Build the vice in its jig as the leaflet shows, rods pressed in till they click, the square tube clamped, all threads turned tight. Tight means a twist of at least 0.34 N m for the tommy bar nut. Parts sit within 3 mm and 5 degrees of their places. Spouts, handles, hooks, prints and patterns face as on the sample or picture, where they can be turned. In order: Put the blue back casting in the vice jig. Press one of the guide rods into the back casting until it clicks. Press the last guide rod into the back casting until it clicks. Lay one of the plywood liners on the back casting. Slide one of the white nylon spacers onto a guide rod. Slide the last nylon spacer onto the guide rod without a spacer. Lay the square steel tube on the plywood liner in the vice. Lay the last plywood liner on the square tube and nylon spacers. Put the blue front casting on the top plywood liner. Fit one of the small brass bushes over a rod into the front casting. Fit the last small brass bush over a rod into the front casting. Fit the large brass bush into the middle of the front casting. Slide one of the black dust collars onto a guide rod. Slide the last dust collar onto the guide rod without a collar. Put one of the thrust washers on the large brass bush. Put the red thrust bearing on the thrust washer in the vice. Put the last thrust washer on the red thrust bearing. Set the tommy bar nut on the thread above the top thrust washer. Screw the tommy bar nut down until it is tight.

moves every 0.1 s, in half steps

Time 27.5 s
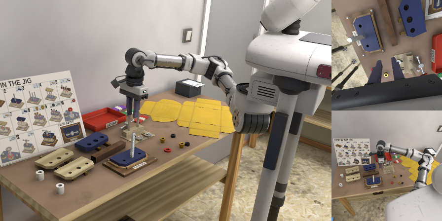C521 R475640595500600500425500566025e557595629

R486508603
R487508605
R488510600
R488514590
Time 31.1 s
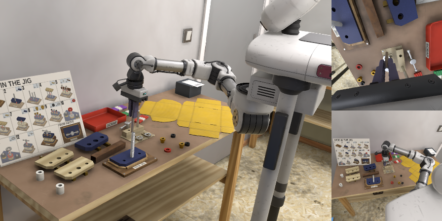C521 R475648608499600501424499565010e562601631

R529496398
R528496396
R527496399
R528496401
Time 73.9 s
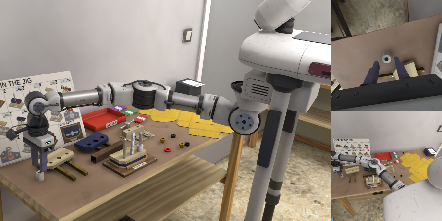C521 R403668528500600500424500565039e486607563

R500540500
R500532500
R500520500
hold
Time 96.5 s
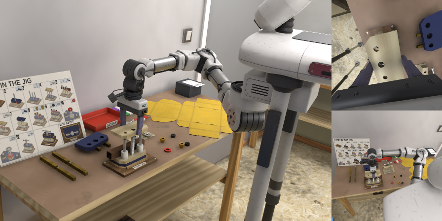C521 R475644567499600501424498565073e544587626

R500512500
R500510500
R500510500
R500512500
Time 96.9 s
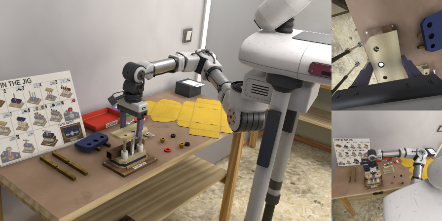C521 R475647567499600501424498565073e543589627

R500512500
R500510500
hold
hold
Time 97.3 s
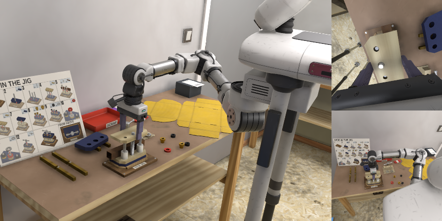C521 R475649567499600501424498565073e543589627

hold
R500514500
R500528500
R500540500
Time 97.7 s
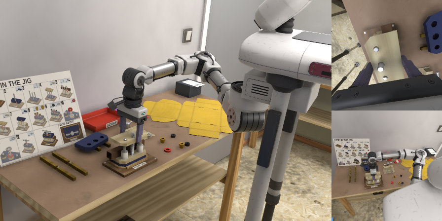C521 R475653567499600501424498565073e543591627

R500542500
R500534500
R500524500
R500518500
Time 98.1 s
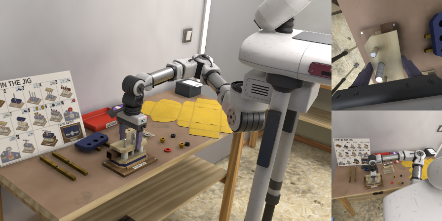C521 R475659567499600501424498565073e542594628

R500516500
hold
hold
hold
R500500500
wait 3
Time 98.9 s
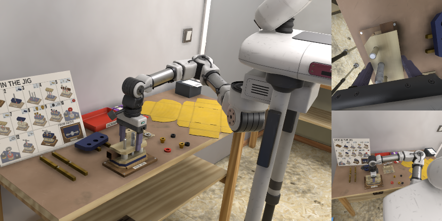C521 R475660567499600501424498565073e542595628

R500500500500500500511
hold
hold
hold
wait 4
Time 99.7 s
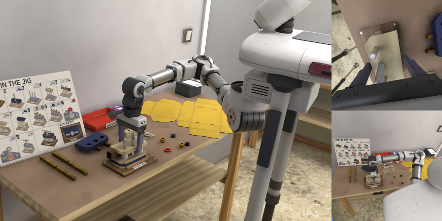C521 R475661567499600501424498565084e542595628

R500486500
R498468501
R499442503
R495422504
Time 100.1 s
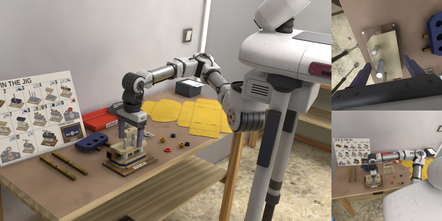C521 R475654567499600501424498565084e543592627

R488406509
R476400515500498500500
R457408528500494500500
R439426542500490500500
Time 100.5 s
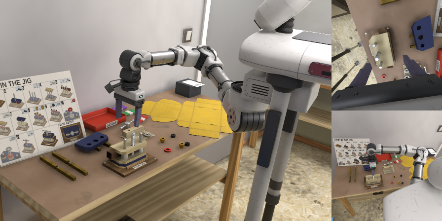C521 R470634571499600501423498564084e543584625

R424460553500488500500
R413492559500488500500
R411522560500488500500
R415542559500488500500
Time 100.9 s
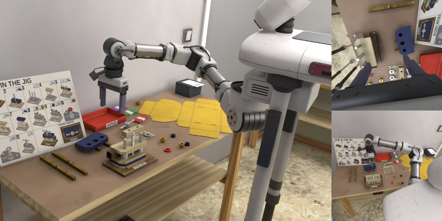C521 R454630582499600500418499557084e534585622

R424562553502488499500
R432578546500490500500
R445592535501492502500
R461602527501494502500
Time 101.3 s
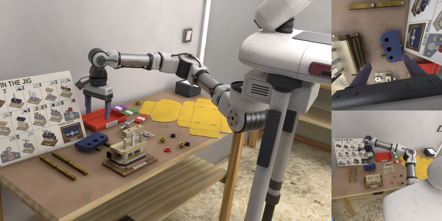C521 R440645592500600500414500551084e526594619

R476598517
R486586509
R492564503
R498542501500498500500
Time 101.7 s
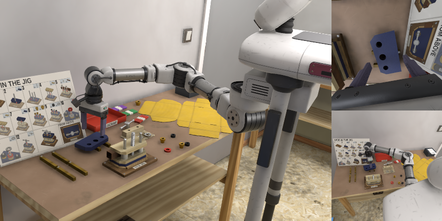C521 R436663595500600500413500549084e523603619

R500520500
hold
R500500500
hold
R500502500
R500510500
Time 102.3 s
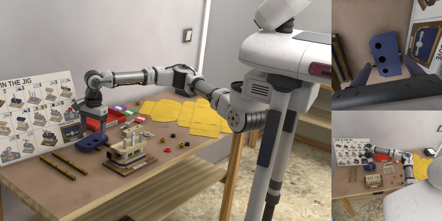C521 R436665595500600500413500549084e523604619

R500520500
R500530500
R500536500
R500532500
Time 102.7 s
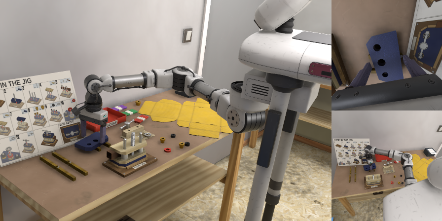C521 R436671595500600500413500549084e523607619

R500522500
R500512500
hold
hold
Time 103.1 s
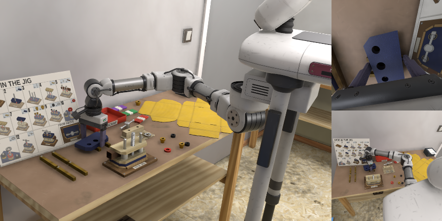C521 R436674595500600500413500549084e523609619

R500500500500500500460
R500500500500500500460
R500500500500500500460
R500500500500500500460
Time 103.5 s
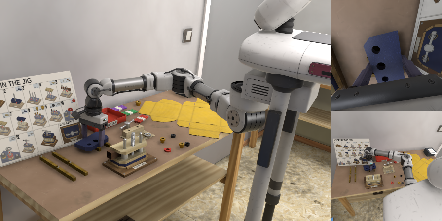C521 R436674595500600500413500549073e523609619

R500500500500500500490
R500500500500500500490
R500500500500500500490
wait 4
R500484500
R504468499
R510442492501502502500
R522422485501504502500
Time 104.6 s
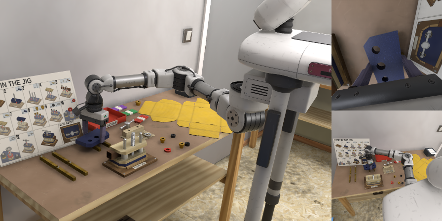C521 R438668594500600501413499550073e524606620

R539410473501506502500
R556416460500508500500
R570426451500510500500
R575436449500510500500
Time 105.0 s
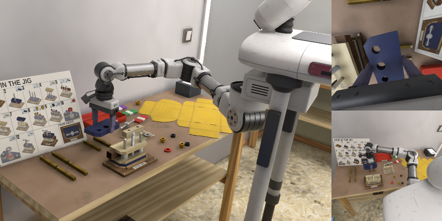C521 R449653586499600501416499555073e531597623

R579440448500512500500e540474515
R578442446499512498500e536470510
R576442447500510500500
R574446447500510500500
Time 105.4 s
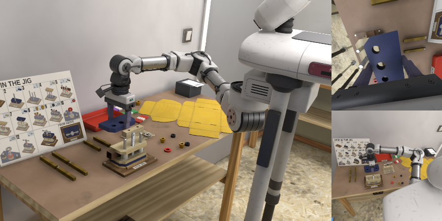C521 R465642575499600501421499561073e539590625

R570464451500510500500
R560486459499510498500
R537504474
R517514488
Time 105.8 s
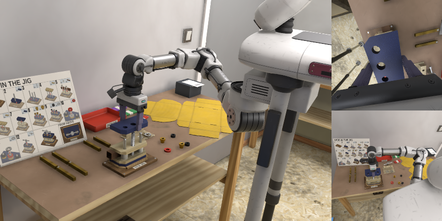C521 R475641567500600501424499565073e543587626

R505510496
hold
hold
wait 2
R500504500
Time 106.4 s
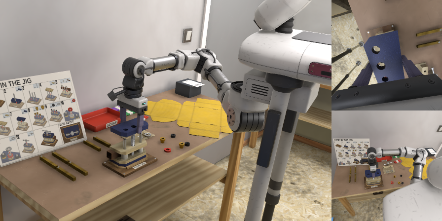C521 R475642567500600500424500565073e543587626

R500516500
R500532500
R500540500
R502542499
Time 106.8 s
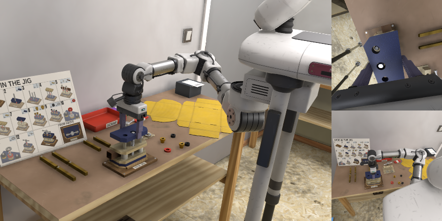C521 R475648567500600500424500565073e543591627

R502534499
R500522500
R500514500
R502510499
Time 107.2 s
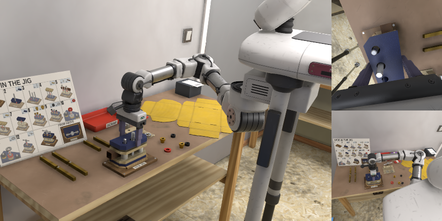C521 R475656567500600500424500565073e542594628

R502506499
R500500500
hold
hold
R500494500
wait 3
R500500500500500500510
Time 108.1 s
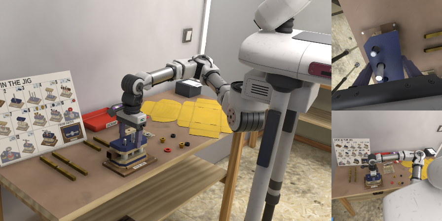C521 R475658567500600500424500565073e542595628

hold
hold
hold
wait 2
R502486499
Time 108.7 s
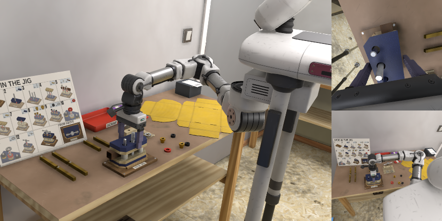C521 R475658567500600500424500565083e542595628

R503472501500500500460
R506450511501500502460
R515440522500500500460
R532450548
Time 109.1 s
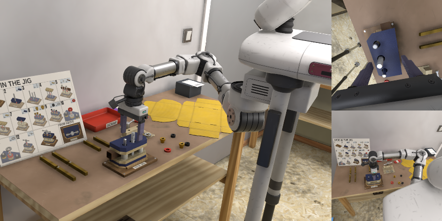C521 R477649569499600500424499565068e546590628

R547474570500500500470
R558496583
R559510587
R559516587
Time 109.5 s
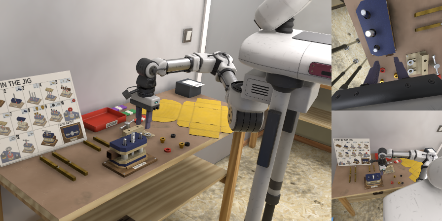C521 R488646585499600500424499565038e565592633

R559516587
R559516587
R557518588
R555534580
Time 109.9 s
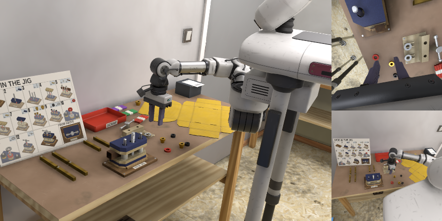C521 R500650603499600500424499565038e585597634

R548550572
R533562550
R519564529
R509552512
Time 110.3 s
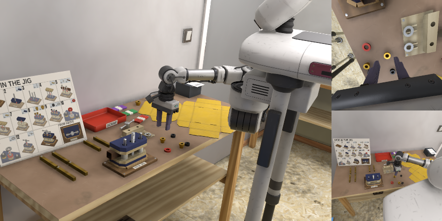C521 R508662615499600500424499565038e596604633

R504536505
R500518500
hold
hold
